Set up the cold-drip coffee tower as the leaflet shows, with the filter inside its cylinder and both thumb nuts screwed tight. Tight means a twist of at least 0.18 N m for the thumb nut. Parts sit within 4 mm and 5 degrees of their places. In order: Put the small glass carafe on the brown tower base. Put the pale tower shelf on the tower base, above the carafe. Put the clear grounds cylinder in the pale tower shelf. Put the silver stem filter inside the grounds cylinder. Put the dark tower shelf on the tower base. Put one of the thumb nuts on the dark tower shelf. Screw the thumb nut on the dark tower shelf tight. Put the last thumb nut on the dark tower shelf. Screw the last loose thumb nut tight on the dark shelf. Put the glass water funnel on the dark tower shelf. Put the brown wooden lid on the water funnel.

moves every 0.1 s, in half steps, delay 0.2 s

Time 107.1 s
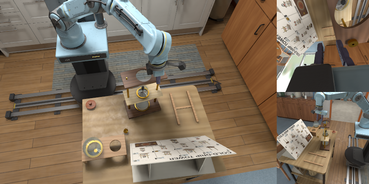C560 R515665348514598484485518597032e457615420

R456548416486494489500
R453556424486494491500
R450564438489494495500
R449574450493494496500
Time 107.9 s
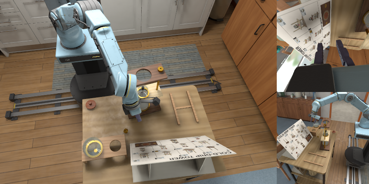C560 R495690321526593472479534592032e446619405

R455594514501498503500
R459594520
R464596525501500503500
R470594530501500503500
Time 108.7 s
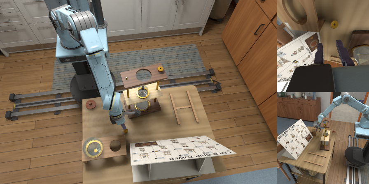C560 R479731329523594474476532592032e443628396

R500522500
R502506501
hold
R500500500
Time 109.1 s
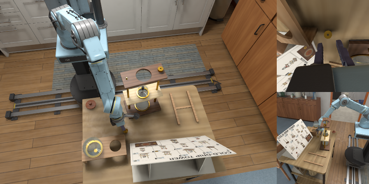C560 R478739330522594475479530593032e444632395

hold
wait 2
R501510498504504500500
R503522495508508497500
R505534489509510495500
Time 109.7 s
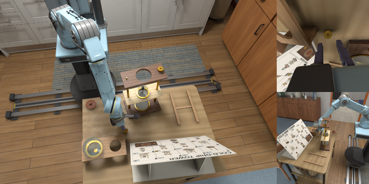C560 R478741330521595477480528594032e445633394

R505540489509510495500
R508540493
R509534495501502498500
R505524498
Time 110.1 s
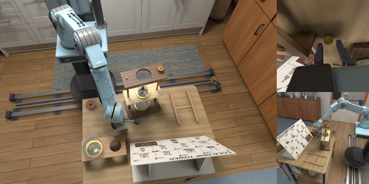C560 R479748328522595480486523596032e445641391

R503514499
hold
R502504501
R502504501500500500484
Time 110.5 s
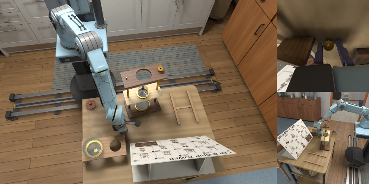C560 R480751328523595480487523596032e446644390

hold
hold
hold
hold
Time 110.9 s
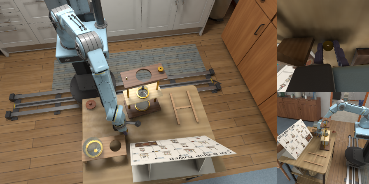C560 R480752328523595480487523596025e446644390

hold
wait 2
R499488502
R500476504
R499470506
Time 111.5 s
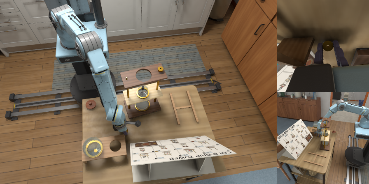C560 R480751328523595480487523596025e446643391

R499474506
R498486504
hold
hold
